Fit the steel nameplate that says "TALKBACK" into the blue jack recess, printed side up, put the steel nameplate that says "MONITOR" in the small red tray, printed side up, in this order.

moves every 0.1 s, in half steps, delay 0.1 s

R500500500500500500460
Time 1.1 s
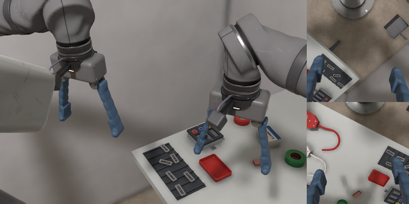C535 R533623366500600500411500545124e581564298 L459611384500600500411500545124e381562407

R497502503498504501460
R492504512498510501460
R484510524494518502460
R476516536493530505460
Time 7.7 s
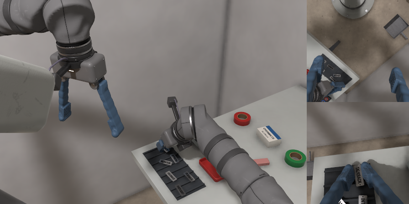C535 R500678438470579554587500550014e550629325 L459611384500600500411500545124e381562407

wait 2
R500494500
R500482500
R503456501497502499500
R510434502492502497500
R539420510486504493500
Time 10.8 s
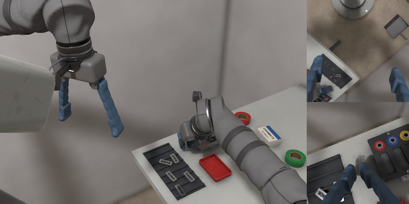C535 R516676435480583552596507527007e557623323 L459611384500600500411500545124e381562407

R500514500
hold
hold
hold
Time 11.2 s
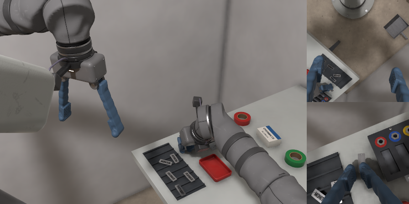C535 R516679435479583552596507527007e557625322 L459611384500600500411500545124e381562407

hold
R498502505
R498502512
R496502517
R495502519
R495502519
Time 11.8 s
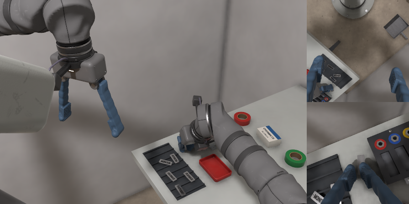C535 R516679437479583552596507527007e556625323 L459611384500600500411500545124e381562407

R497502519
R497502519
R497502519
hold
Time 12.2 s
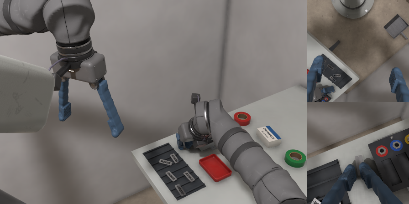C535 R515679440479583552596507527007e553624326 L459611384500600500411500545124e381562407

hold
hold
hold
hold
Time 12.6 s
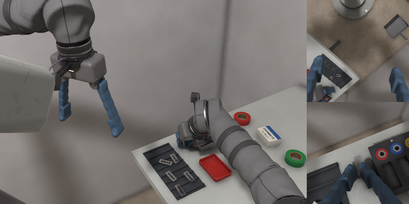C535 R515679441479583552596507527007e552624326 L459611384500600500411500545124e381562407

R496502506
R494502511
R491502515
R492502516
R492502516
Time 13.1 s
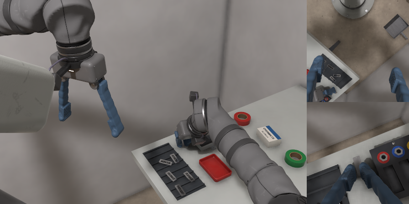C535 R515679442479583552596507527007e551623328 L459611384500600500411500545124e381562407

R492502516
R492502516
R492502516
R492502516
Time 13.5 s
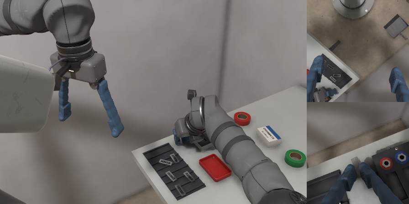C535 R513679445479583552596507527007e548623330 L459611384500600500411500545124e381562407

R491502515
R494502511
hold
hold
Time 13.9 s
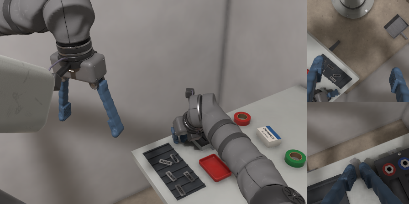C535 R512679447479583552596507527007e546622332 L459611384500600500411500545124e381562407

R499502503
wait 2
R495502504
R492502508
R488502512
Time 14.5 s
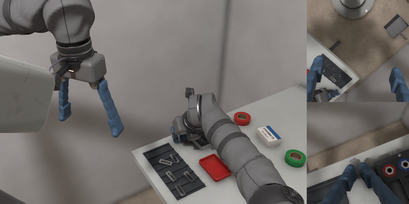C535 R512679447479583552596507527007e545622332 L459611384500600500411500545124e381562407

R486502514
R486502514
R486502514
R486502512
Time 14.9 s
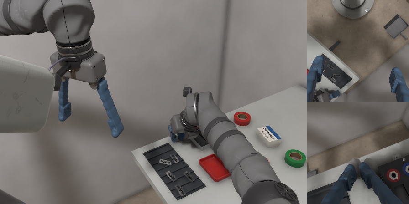C535 R510679449479583552596507527007e543621334 L459611384500600500411500545124e381562407

R486502512
hold
hold
hold
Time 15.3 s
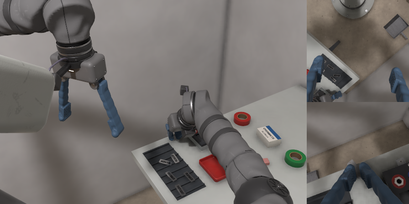C535 R508679451479583552596507527007e540621335 L459611384500600500411500545124e381562407

hold
R499502503
R497502503
R497496503
R498488501
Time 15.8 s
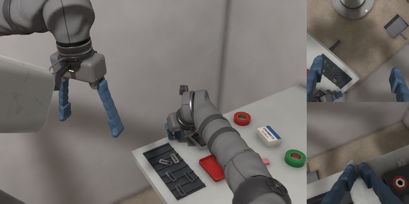C535 R508679451479583552596507527007e540620336 L459611384500600500411500545124e381562407

R500468500
R500450500
R501444502
R500450500
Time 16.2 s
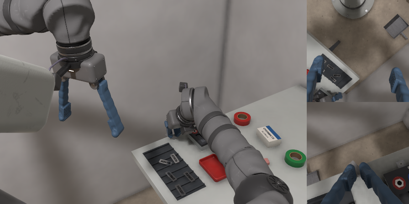C535 R508675451479583552596507527007e541619336 L459611384500600500411500545124e381562407

R500468500
hold
R500494500
hold
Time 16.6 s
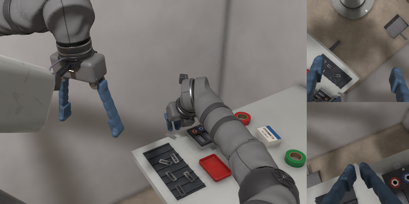C535 R508669451479583552596507527007e542616336 L459611384500600500411500545124e381562407

hold
hold
R500486500502502504540 L507504506496496500460
R503472501503504507540e510504494 L514508514488494498460
R515450505504506516540 L528516525479488496460
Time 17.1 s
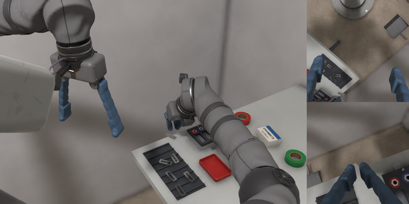C535 R508668451479582553596508527008e543615336 L460611384500600499410501544124e381563408

R531436507507508521540 L537522537470482495500
R554430510508510525540 L545526546465476493460
R573436513510510528540 L549530551461472494460
R589446517510510530540 L548532554459472495460
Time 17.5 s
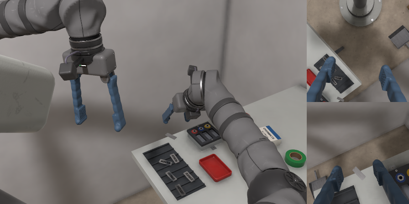C535 R512659452473579556596516523069e546615334 L465613389503599485407508536084e382568409

R596454519510510530532 L547532556459470495460
R599458520510512530500 L545532557459470495460
R599460520510512530500 L543532558460468497460
R599462520510512530500 L541532557458468498468
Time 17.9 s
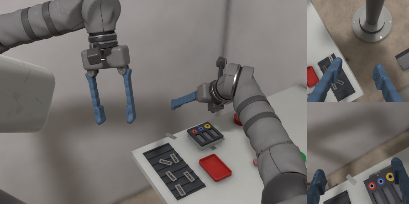C535 R526651455465570562593530519124e551614332 L472618397508593464403516518047e386576411

R595464519510512528500 L538532556459468500500
R578470515509510522500 L534532557459468500500
R557476511507508517500 L533532558461468501500
R535486507 L533532558462466503500
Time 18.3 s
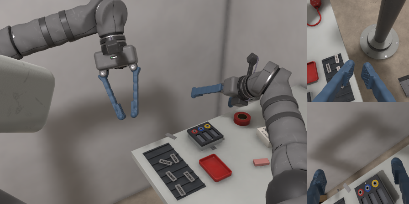C535 R541646457458561567589544516124e552612332 L479623406516582446402518497015e391583412

L531532559460466503500
L530532557461466505500
R503500501 L527532556461468505500
L522526547461468505500
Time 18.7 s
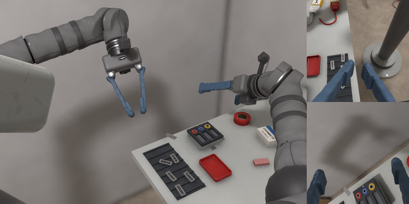C535 R545644458457558569587547515124e552610332 L484629417527568431404511474015e401590412

L517518536461468505500
L513512525461466505500
L511508521459466506500
L508508518459466506500
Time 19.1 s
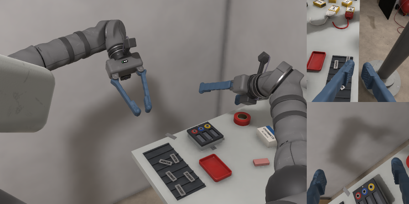C535 R545644458457558569587547515124e552610332 L487632422538553424410501456015e405596412

L508506518459468506500
L508506518459468506500
L508506518459468506500
L507508521459468506500
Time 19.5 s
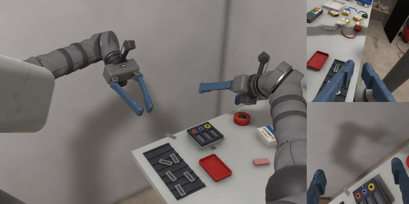C535 R545644458457558569587547515124e552610332 L489633425550537422420486442015e404603411

L507508521459468506500
L507508521459468506500
L506510519459466506500
L506508519459466506500
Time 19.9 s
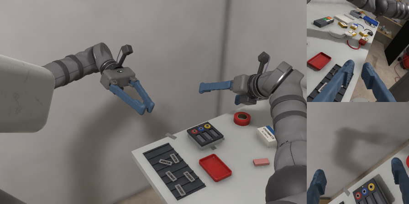C535 R545644458457558569587547515124e552610332 L489634428560524424430471435015e402608410

L507508521459466506500
L507508521459468506500
L507508521459468506500
L504510520459466506500
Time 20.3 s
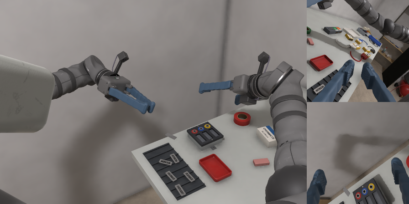C535 R545644458457558569587547515124e552610332 L491635431572511432443454432015e396616408

L505512522457466507500
L507518532458466509500
L511526543458468509500
L514532550458470509500
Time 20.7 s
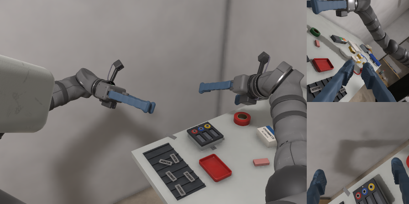C535 R545644458457558569587547515124e552610332 L492637434583501445458437435015e388623405

L518538553458470509500
L518540553459470510500
L517544551459468510500
L514546550459468510500
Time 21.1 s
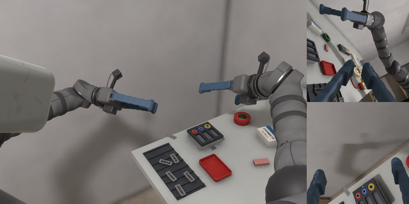C535 R545644458457558569587547515124e552610332 L494642442591495459471421446015e388628402

L513548547459468510500
L512550545459468510500
L512552540458468509500
L512554538458468509500
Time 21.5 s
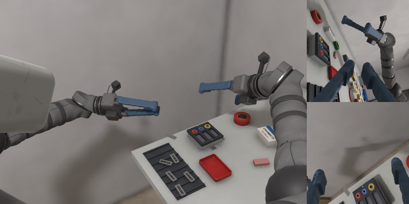C535 R545644458457558569587547515124e552610332 L497650450597493476484409461015e386633400

L510558535458468509500
L509560531458468509500
L507562527458468509500
L507574521464472508500
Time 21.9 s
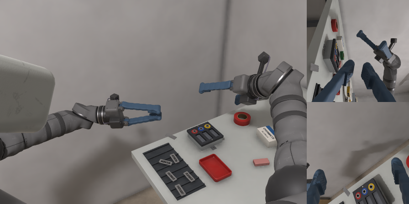C535 R545644458457558569587547515124e552610332 L498658455600495494494402481015e384638396

L505586517471478508500
L506592508481484506500
L504588505
L502572499
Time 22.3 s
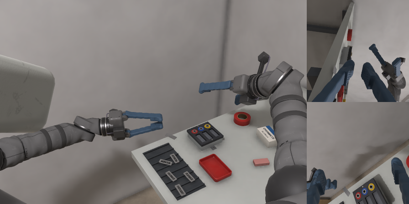C535 R545644458457558569587547515124e552610332 L499671458600499508499400498015e385643393

L502548499
L502526499500500500500
hold
hold
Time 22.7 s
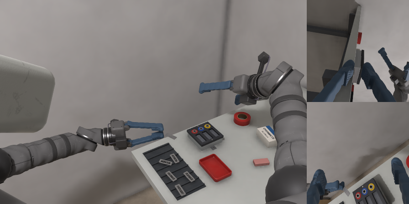C535 R545644458457558569587547515124e552610332 L500680458600500510500400500015e389646391

hold
hold
L506500500
L514500498
L523502497
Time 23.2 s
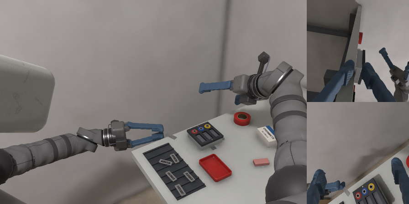C535 R545644458457558569587547515124e552610332 L500681458600500510500400500015e390646391

L527502497
L524502496
L519500499
L512500497
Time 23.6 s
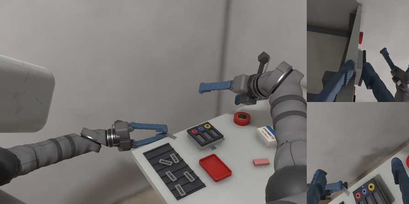C535 R545644458457558569587547515124e552610332 L504681458600500509500400500015e394646391

hold
hold
hold
L500500500500500500485
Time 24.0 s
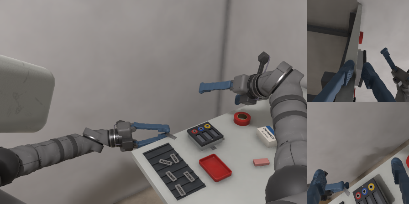C535 R545644458457558569587547515124e552610332 L505681457600500510500400500015e394646391

hold
hold
hold
hold
hold
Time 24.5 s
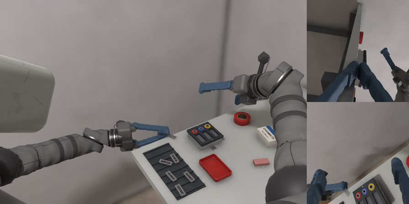C535 R545644458457558569587547515124e552610332 L505681457600500510500400500000e394646391

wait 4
L500492500
L500482500
L500468500505498502500
L498458501513494505500
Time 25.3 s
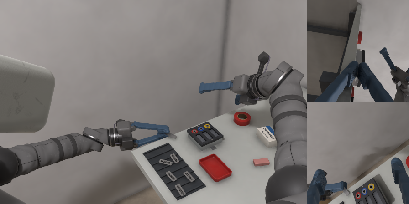C535 R545644458457558569587547515124e552610332 L505679457600500510500400500000e393646391

L498454501524490510500
L498456501533486512500
L503460501539484516500
L504462498542482517500
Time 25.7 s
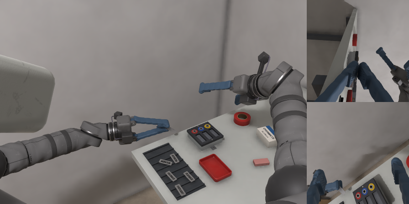C535 R545644458457558569587547515124e552610332 L505672458599504515506401487000e386645391

L506462498543482519500
L509462496543482521500
L513466495541484522500
L517468493542484524500
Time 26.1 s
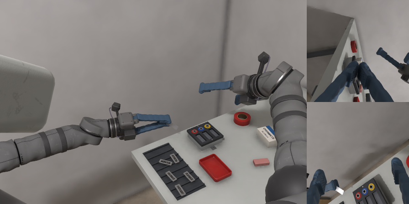C535 R545644458457558569587547515124e552610332 L506666457596510528520409463000e378643391

L522472491541484526500
L524474490540486529500
L527478487538486530500
L525482487536488530500
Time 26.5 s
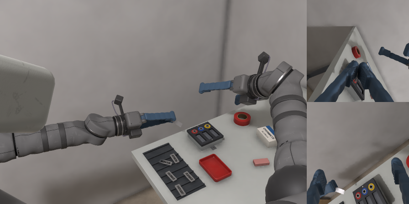C535 R545644458457558569587547515124e552610332 L510662456592515537534422448000e377637395

L527486487535488533500
L528490489536488535500
L530494488535490537500
L530498488536490539500
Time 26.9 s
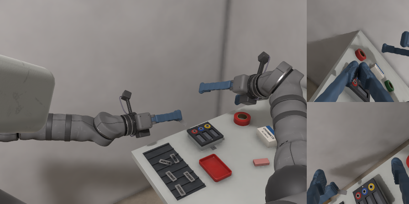C535 R545644458457558569587547515124e552610332 L515660453585522548551443436000e382620405

L530500490534492540500
L531500487532494541500
L531500487530494542500
L531500487530494542500
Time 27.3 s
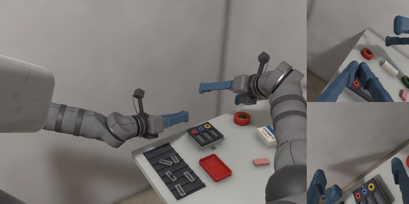C535 R545644458457558569587547515124e552610332 L519660451579529555562465430000e389612408

L533500486529496544500
L531500487529498544500
L531500487527498545500
L531502487526498543500
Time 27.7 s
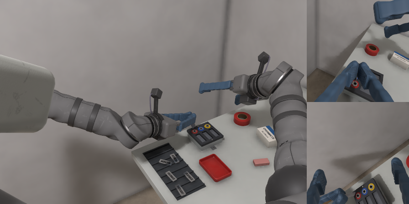C535 R545644458457558569587547515124e552610332 L525660449569537562568495427000e403602411

L531502487526500543500
L531502487527500545500
L530502488525502546500
L530502488525502546500
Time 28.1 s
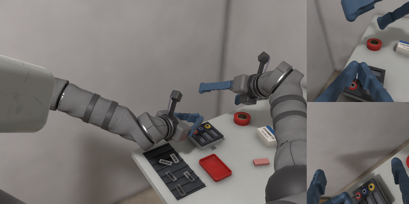C535 R545644458457558569587547515124e552610332 L529660447561542568567519428000e413598410

L530504488523504545500
L530506488523504545500
L530506488523504545500
L527508487524506547500
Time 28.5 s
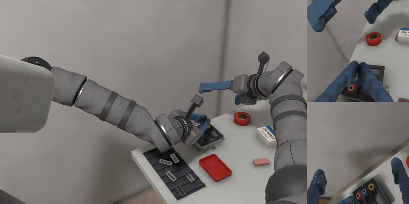C535 R545644458457558569587547515124e552610332 L534661445552546572558543431000e425593408

L525510487524506547500
L524512490523506545500
L520516492521506541500
L515516494519504535500
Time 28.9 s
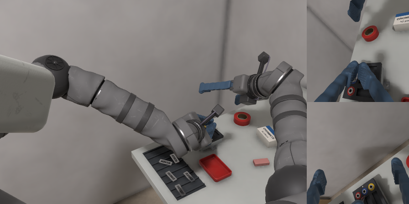C535 R545644458457558569587547515124e552610332 L538662444543548577542565436000e437590403

L509518496513504525500
L505518496506502515500
L502514499503500507500
hold
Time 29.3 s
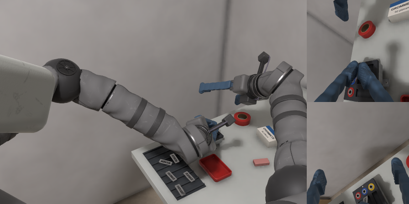C535 R545644458457558569587547515124e552610332 L539665443538548579532574441000e444590400

hold
L500502500
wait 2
L500504500
L498508501
